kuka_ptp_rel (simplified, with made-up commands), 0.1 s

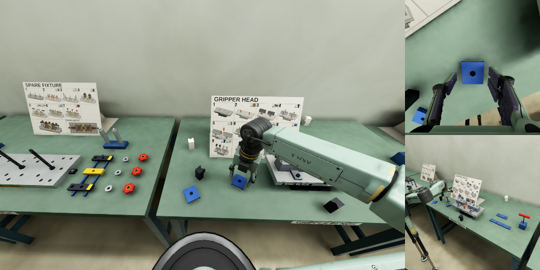R joints 92 109 -86 131 -74 81 67, 551 -148 41, 0 0 -100, -48 -87 0, 66. Torso joints 619. Base. Head 1 41. Camera 240 2 537, 76 2 -65, 2 -100 0

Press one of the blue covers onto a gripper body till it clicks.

PTP_REL {A1 -0.03, A2 -0.25, A3 -0.61, A4 0.06, A5 -0.58, A6 -0.29, A7 -0.01}
